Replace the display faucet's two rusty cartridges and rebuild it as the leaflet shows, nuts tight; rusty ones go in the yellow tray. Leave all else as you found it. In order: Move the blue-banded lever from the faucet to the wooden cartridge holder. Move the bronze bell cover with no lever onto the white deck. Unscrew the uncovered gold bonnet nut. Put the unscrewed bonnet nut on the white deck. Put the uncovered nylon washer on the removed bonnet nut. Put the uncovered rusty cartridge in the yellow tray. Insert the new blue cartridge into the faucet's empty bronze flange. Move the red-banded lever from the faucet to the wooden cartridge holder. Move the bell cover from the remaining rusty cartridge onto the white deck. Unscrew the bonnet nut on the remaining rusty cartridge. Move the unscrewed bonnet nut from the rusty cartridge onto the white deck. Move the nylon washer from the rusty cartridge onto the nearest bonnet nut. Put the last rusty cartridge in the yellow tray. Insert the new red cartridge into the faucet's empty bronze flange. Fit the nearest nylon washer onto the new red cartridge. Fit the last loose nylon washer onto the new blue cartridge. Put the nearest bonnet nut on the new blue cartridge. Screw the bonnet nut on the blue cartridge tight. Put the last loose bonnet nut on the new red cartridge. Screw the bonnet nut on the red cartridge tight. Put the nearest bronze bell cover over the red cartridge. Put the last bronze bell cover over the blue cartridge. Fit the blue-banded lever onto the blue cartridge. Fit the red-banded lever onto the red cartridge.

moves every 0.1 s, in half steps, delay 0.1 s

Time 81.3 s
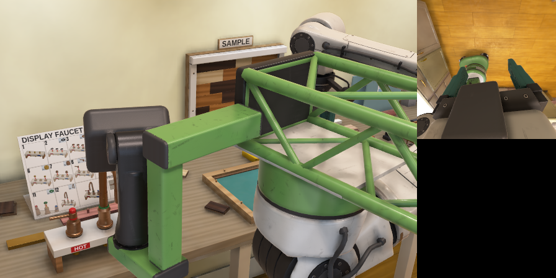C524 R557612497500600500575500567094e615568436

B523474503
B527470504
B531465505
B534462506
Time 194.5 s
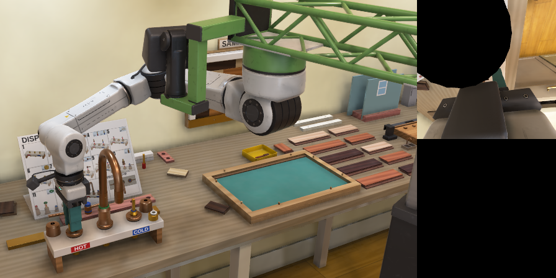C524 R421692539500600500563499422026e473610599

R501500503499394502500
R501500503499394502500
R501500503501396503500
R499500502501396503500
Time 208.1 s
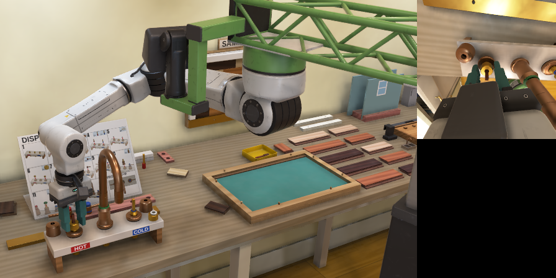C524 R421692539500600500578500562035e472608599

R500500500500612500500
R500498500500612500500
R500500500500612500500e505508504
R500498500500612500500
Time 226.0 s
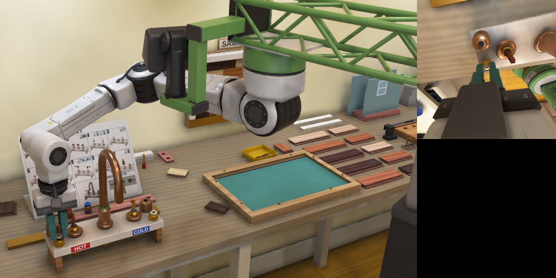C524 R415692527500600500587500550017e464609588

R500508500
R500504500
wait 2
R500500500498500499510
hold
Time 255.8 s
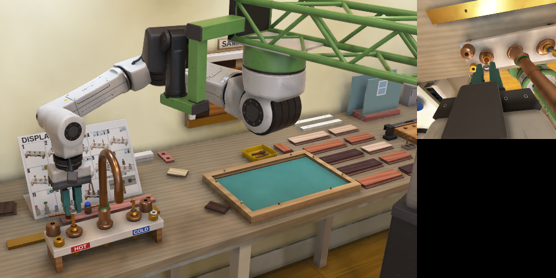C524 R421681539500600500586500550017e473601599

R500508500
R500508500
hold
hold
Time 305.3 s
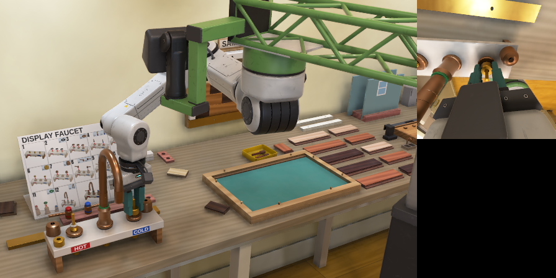C524 R457693560500600500578500563026e503603621

hold
R500498500500512500500
hold
hold
R500498500500550500500
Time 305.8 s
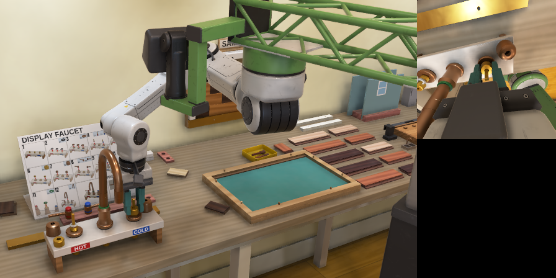C524 R457693559500600500588500547026e503604621

R500498500500596500500
R499498502499616502500e514528504
R500498500499608502500
R500500500500572500500
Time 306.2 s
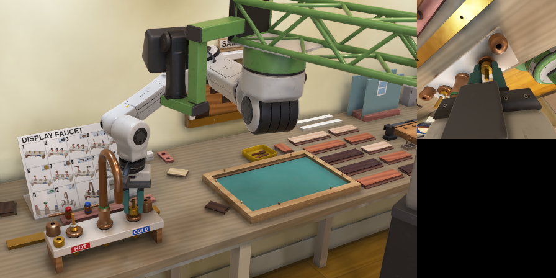C524 R457692559500600500600500498027e505607622

R500500500500532500500
hold
hold
R502500501500502500510
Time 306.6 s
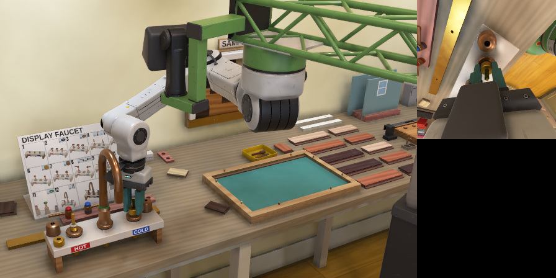C524 R457692559500600500594500467026e506609622

hold
R502498501
hold
hold
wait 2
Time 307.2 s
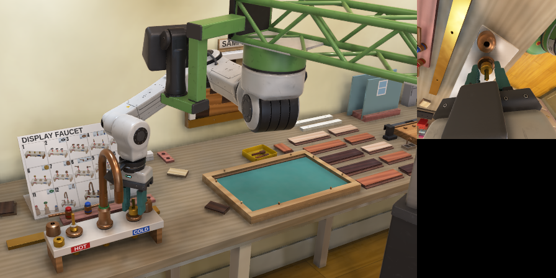C524 R458692560500600500594500466036e506609622

hold
R500492500500484500500
R500484500500468500500
R500478500500462500500
R501478498500460500500
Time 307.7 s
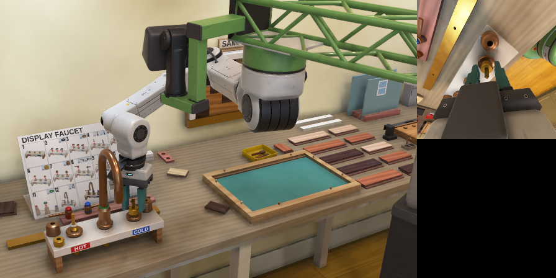C524 R457690560500600500598500481036e506607622

R501478498500460500500
R500480500500460500500
R500480500500460500500
R500478500500460500500
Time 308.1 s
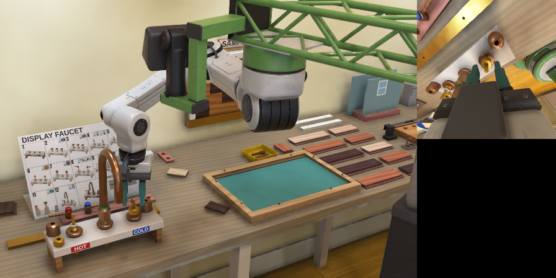C524 R458686559500600500600500510036e506603622

R500478500500462500500
R499478506500464500505
R495478535500482500500
R487478567500500500500
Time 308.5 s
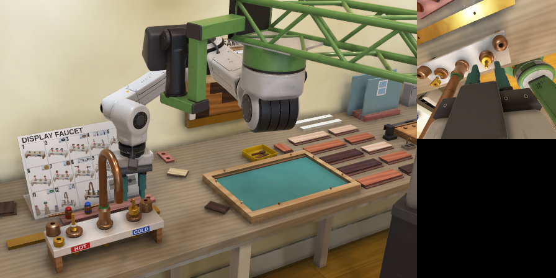C524 R457681561500600500593500536036e506599622

R473486587500512500500
R456494590500516500500
R431500569500518500500
R409500540500520500500
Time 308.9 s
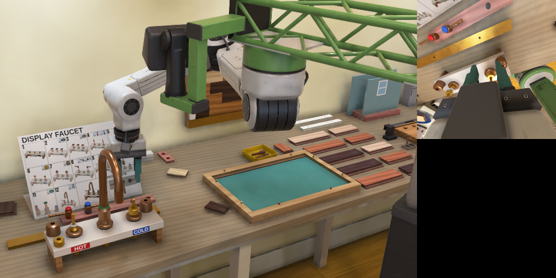C524 R450679578500600500596500528041e514597625

R397500503502518501500
R395500474502516501500
R398500453500512500500
R402500444500512500500
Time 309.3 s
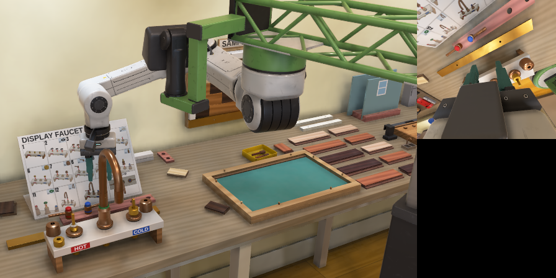C524 R429679578500600500599500516041e500599620

R406500441502512501500
R408500436501512503500
R417498427499514502500
R430498417500514500500
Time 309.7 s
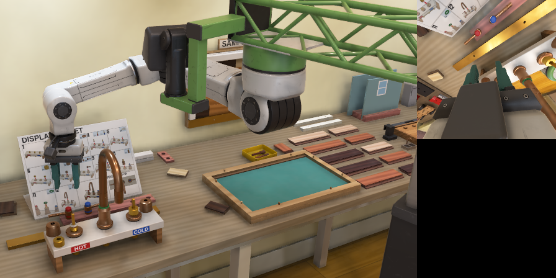C524 R409679565500600500600500507041e481602607

R456498405502516501500
R486500397501516503500
R523500398499516502500
R548504405500514500500
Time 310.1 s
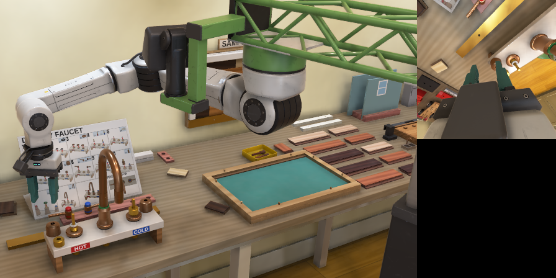C524 R402679545500600500600500495041e468603593

R560522417500514500500
R557540429500512500500
R538552456500510500500
R519550478500508500500
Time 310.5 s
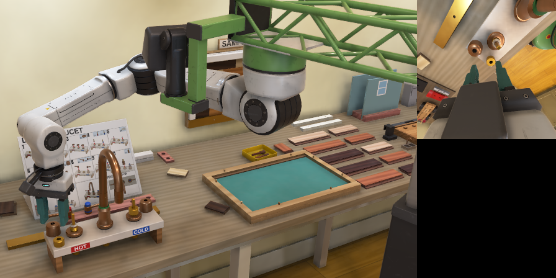C524 R412683530500600500599500486041e465604590

R505532494
R503512499
hold
hold
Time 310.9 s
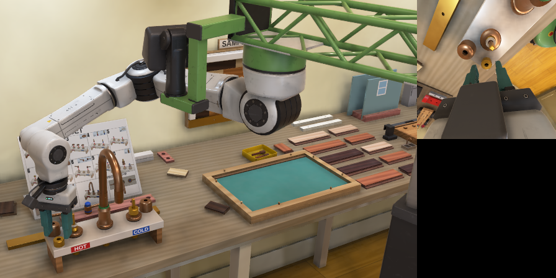C524 R415691527500600501599500483041e464608588

hold
R500512500498500499497
R500524500
R500530500
R501526498
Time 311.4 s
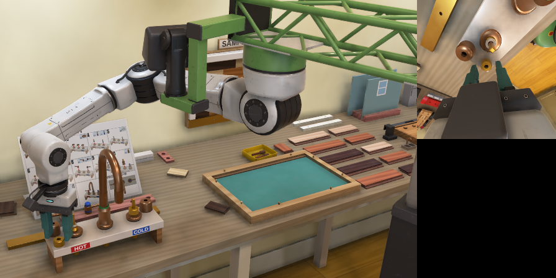C524 R415692527501600500599499483041e464610588

R503518499
hold
hold
R500498500500500500462
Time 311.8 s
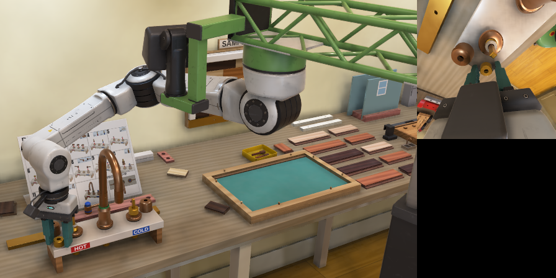C524 R415697527501600500599499483038e464612588

hold
hold
R500500500
hold
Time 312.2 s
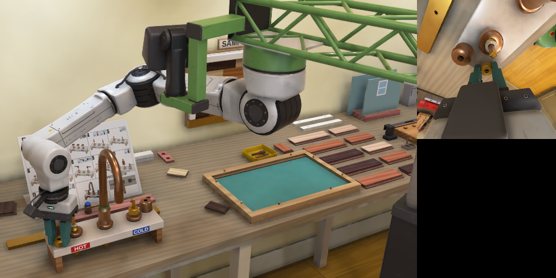C524 R415697527501600500599499483026e464612588

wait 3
R500488500
R500474500499498502500
R500454500499486502500
R500442500500470500500
R500436500501462498500
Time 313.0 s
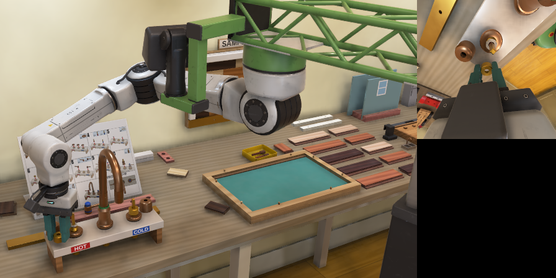C524 R415692527500600499599500487026e464609589

R503438503500462500500
R508448512500462500500
R513464524500462500500
R520480538500462500500
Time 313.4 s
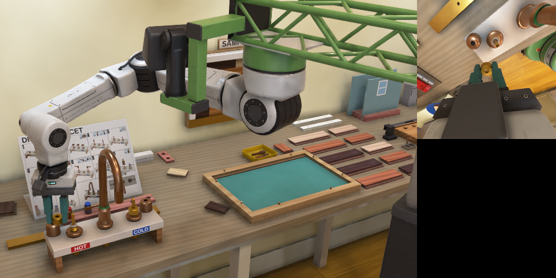C524 R415681527500600499599500511026e466602591

R527494547500462500500
R526508545500462500500
R518518533500466500500
R510526518501480498500
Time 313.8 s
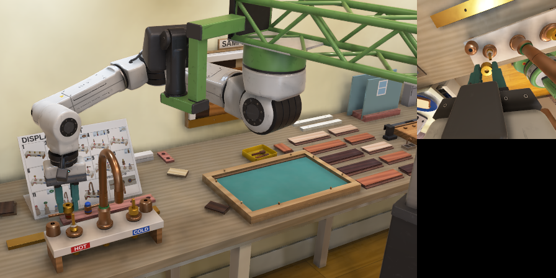C524 R420678537500600499591500542026e472600598

R504528506
R502522501502498501500
R500516500
R500510500
